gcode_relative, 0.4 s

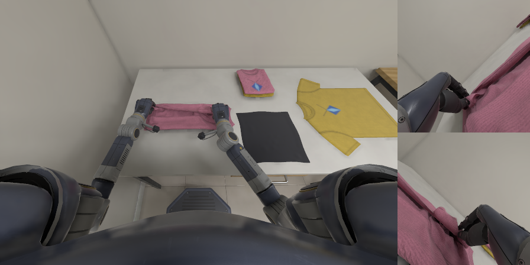R 550 -87 852, 66 -2 -75, 74 15 65, 0, tips 15 40 125, 22 52 126, 4 48 126, -13 47 122, -28 49 109. L 600 259 831, 65 -2 -76, -74 19 -64, 0, tips 15 -40 125, 20 -54 126, 4 -52 126, -12 -47 122, -28 -49 110. Base. Head 0 60. Camera 99 1 1410, 50 0 -87, 0 -100 0

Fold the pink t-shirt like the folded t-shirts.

T1 G91 G1 X-0.9 Y0.6 Z-2.8 A-0.1 B-0.4 C0.2 S0.0
T2 G91 G1 X0.2 Y0.6 Z-1.6 A0.0 B-0.5 C0.0 S0.1
